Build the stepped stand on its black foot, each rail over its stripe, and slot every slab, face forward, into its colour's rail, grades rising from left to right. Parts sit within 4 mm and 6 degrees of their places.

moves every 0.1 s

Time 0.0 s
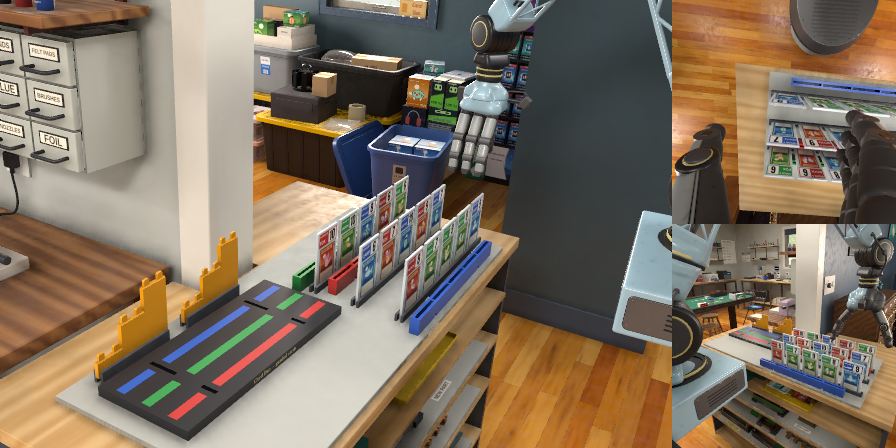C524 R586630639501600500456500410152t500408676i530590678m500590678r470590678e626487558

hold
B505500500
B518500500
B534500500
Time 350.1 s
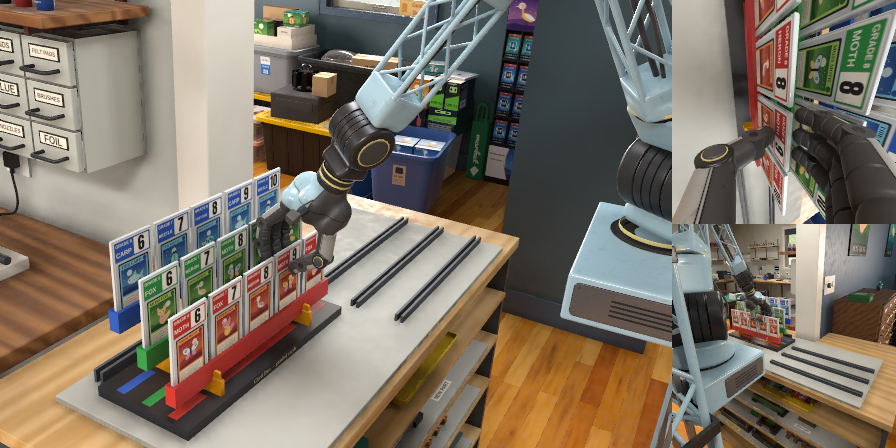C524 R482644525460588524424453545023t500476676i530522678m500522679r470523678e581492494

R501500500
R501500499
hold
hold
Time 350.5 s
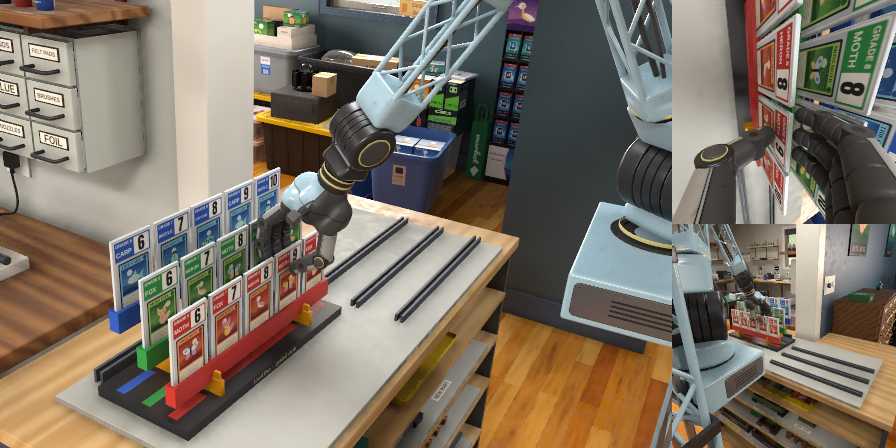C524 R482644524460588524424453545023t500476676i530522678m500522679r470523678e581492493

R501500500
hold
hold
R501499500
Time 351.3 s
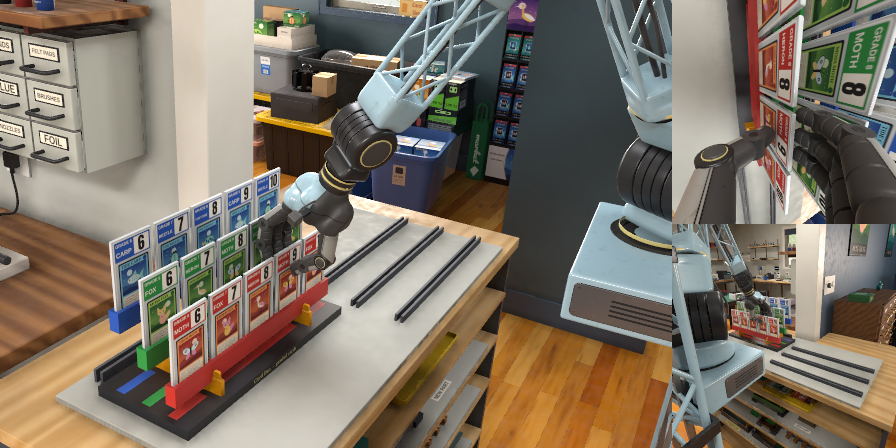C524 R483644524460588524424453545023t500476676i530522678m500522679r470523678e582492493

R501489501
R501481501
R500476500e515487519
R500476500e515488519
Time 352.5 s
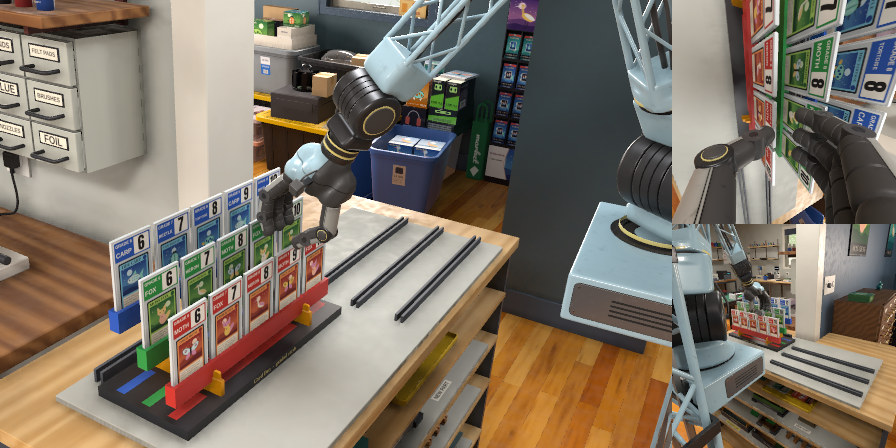C524 R483631524460588525424453545023t500476676i530522678m500522679r470523678e591485501

R501461500
R501449500500499499500t500499500i500501500m500502500r500501500
R502446498500492497500t500495500i500505500m500505500r500504500
R503451496501483494500t500492500i500508500m500508500r500508500
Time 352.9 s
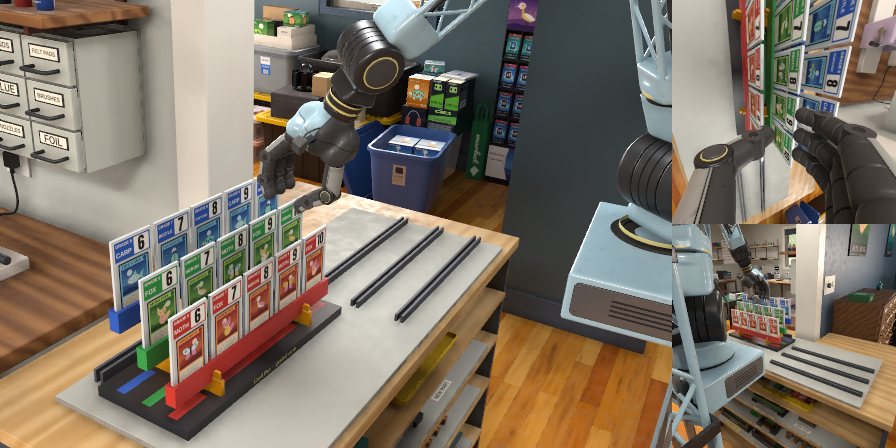C524 R483612523460589523422454542026t500474676i530524678m500524679r470524678e603479510

R505463492503477491500t500489500i500510500m500510500r500510500
R506476489504473490500t500488500i500511500m500511500r500511500
R507485486505471489500t500489500i500511500m500511500r500511500
R509487483507467489500
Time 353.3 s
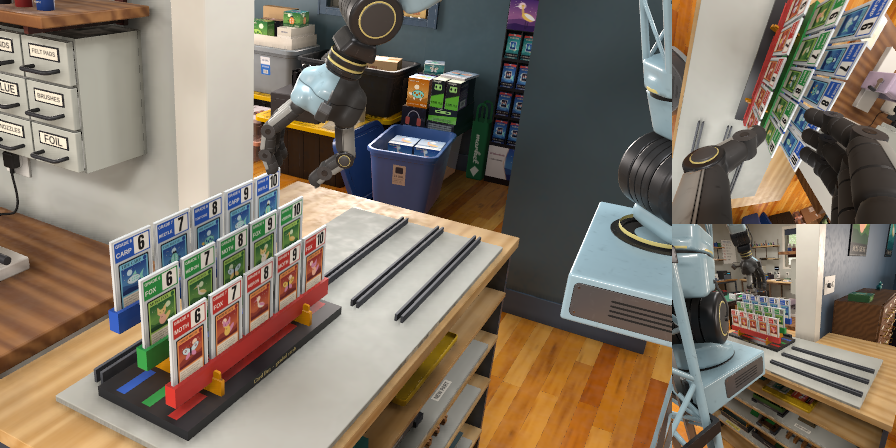C524 R485601520465593514408463513048t500463676i530535678m500535679r470535678e610477516

R513489478509463488500
R515492474512460489500
R516496472514459491500
R517498472516458494500
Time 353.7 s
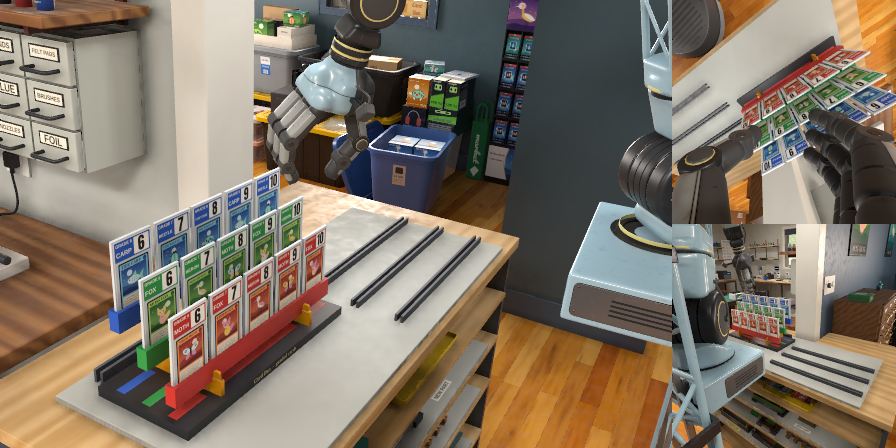C524 R492596508474596512415483450059t500458676i530540678m500540679r470540678e612476516

R518499472516459496500
R517500473513468498500
R514501476508479499500
R509501485504490500500
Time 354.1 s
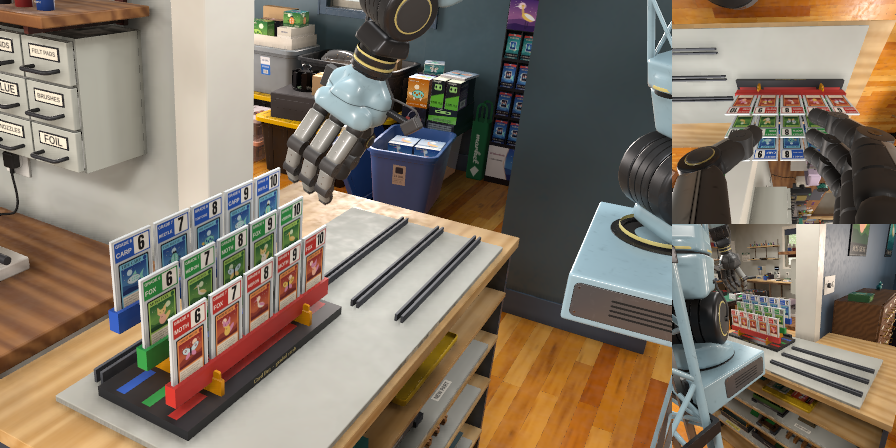C524 R498596497471594517447499415059t500458676i530540678m500540679r470540678e617475515

hold
R501500500500500500500
R500500501
hold
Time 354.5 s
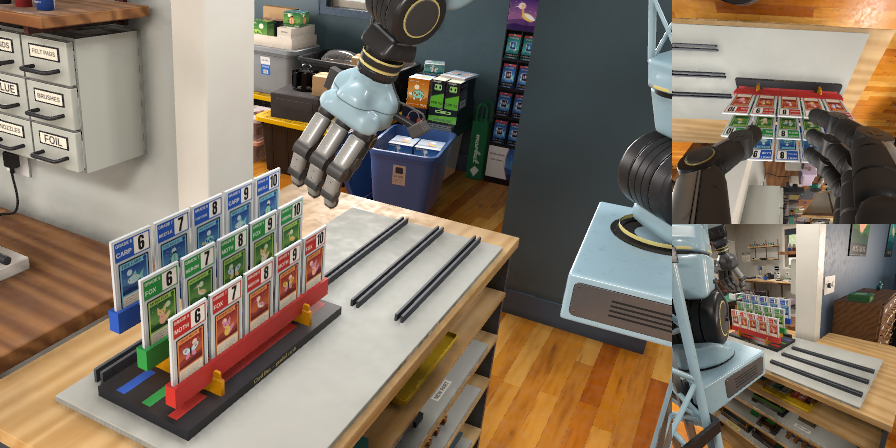C524 R499596496471594517450500413059t500458676i530540678m500540679r470540678e617475514

hold
hold
hold
hold
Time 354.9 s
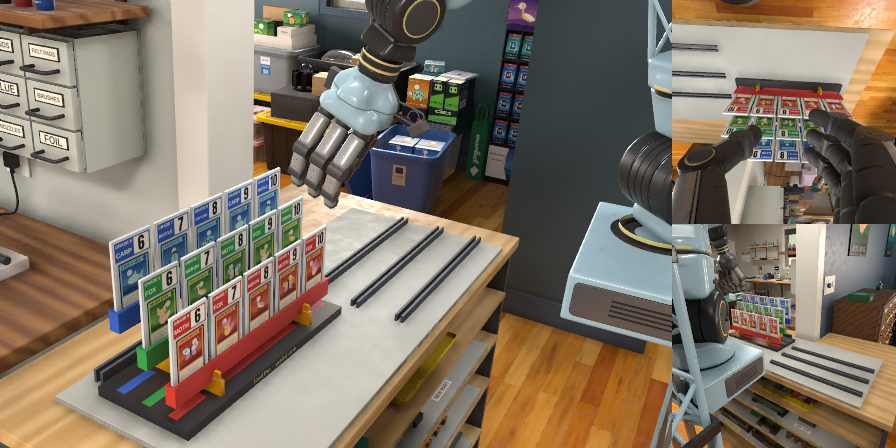C524 R499596496471594517450500414059t500458676i530540678m500540679r470540678e617475514

hold
hold
hold
hold
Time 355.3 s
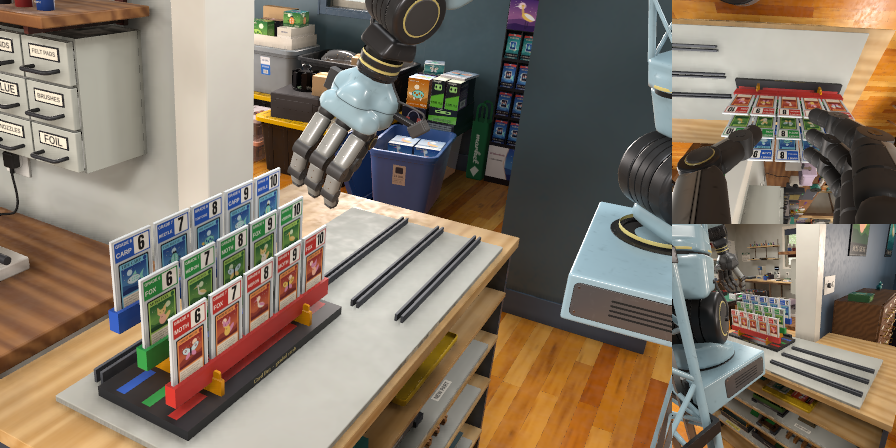C524 R499596496471594517450500414059t500458676i530540678m500540679r470540678e617475514

done
